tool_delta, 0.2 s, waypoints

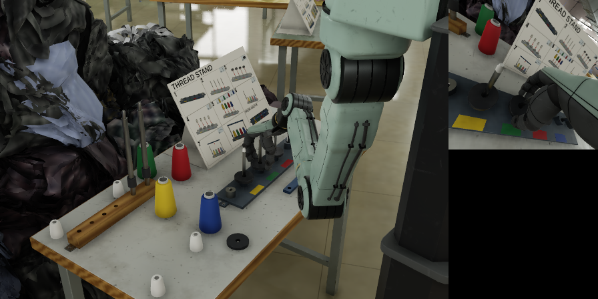R 100 882 1415, -1 100 2, -62 -2 78, 52, tips 19 17 149, 31 88 150, 8 88 150, -13 50 71. Camera 1695, -1 51 86, 100 1 0

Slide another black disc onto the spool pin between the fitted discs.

R500500498500500500501t499500500i500501500m500501500r500500500
